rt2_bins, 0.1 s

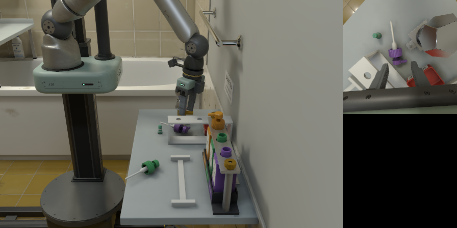R 293 485 88, 0 -13 -99, -82 56 -7, 46. Camera 1324 417 572, -90 1 -44, 1 100 0

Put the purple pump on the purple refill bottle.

0 128 125 122 117 124 130 149
